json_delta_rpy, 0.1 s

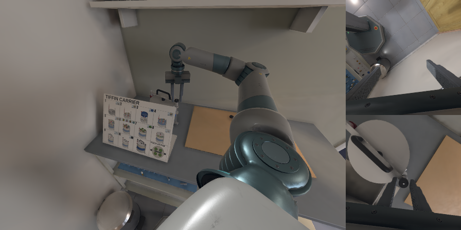R 514 -488 1066, 0 1 -100, -65 -76 0, 36. L 198 554 1194, 0 0 -100, 0 100 0, 128. Base. Head -45 41. Camera 112 -59 1459, 53 -53 -66, -70 -71 0

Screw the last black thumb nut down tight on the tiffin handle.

{"right": {"position": {"x": -2.1, "y": -2.8, "z": 12.2}, "rotation": {"roll": 0.0, "pitch": 0.0, "yaw": 0.7}}}
